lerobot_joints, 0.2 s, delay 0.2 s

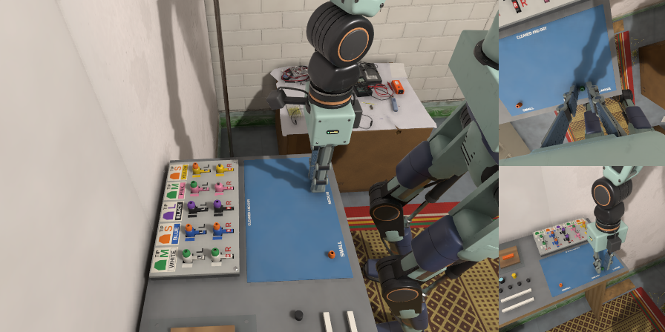R joints -23 33 2 129 -5 18 21, 364 153 21, 0 -1 -100, 15 -99 1, 22. Torso joints 407. Base. Camera 416 611 514, 11 -69 -72, -99 -13 -4
{"j1.pos": -23.3, "j2.pos": 33.2, "j3.pos": 1.9, "j4.pos": 128.6, "j5.pos": -4.5, "j6.pos": 18.4, "j7.pos": 20.7, "grip.pos": 16, "t1.pos": 407.4, "forward.pos": 0.0, "left.pos": 0.0, "turn_left.pos": 0.0}

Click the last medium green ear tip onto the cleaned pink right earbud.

{"j1.pos": -23.2, "j2.pos": 33.1, "j3.pos": 1.9, "j4.pos": 128.6, "j5.pos": -4.7, "j6.pos": 18.4, "j7.pos": 20.5, "grip.pos": 7, "t1.pos": 407.4, "forward.pos": 0.0, "left.pos": 0.0, "turn_left.pos": 0.0}
